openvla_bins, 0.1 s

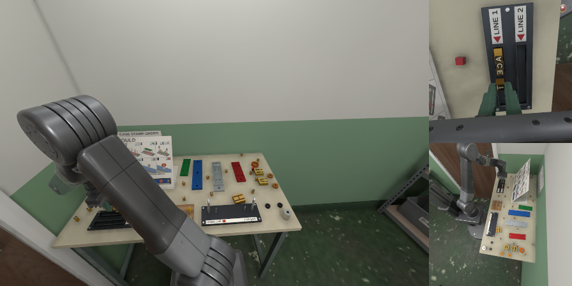R -463 284 675, 0 83 56, 7 55 -83, 12. Base. Camera 678, 0 -83 -56

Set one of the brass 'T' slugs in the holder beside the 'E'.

129 133 131 130 127 129 1 128 128 128
